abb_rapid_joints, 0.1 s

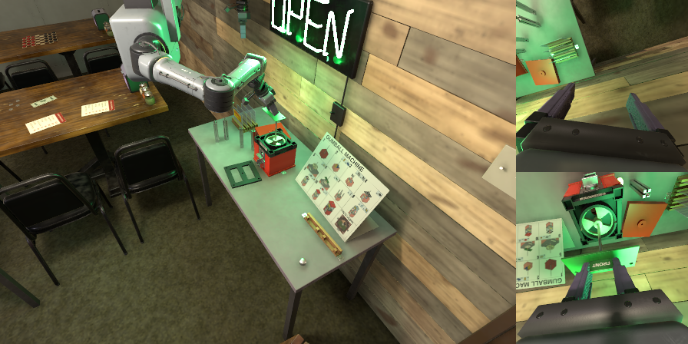R joints 82 42 -90 111 -66 -24 127, 524 -120 1077, 40 21 -89, -45 89 0, 39. L joints -12 122 4 107 -71 27 117, 395 506 1212, 0 0 -100, 0 100 0, 94. Torso joints 544. Base. Camera 398 -1336 1854, 3 72 -70, 100 -5 0
T_ROB_R: MoveAbsJ [82.4,41.7,-89.7,111.4,-66.0,-24.5,126.7], vmax, fine, tool0;
T_ROB_R: g_MoveTo 38.8;
T_ROB_L: MoveAbsJ [-12.1,122.4,4.3,107.3,-70.6,27.1,116.7], vmax, fine, tool0;
T_ROB_L: g_MoveTo 94.0;
Set_torso [544.2];
Set_base [0.0,0.0,0.0];

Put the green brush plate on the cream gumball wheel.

T_ROB_R: MoveAbsJ [81.8,41.6,-89.9,111.1,-65.4,-25.0,126.1], vmax, fine, tool0;
T_ROB_R: g_MoveTo 28.8;
Set_base [-0.1,0.0,0.0];
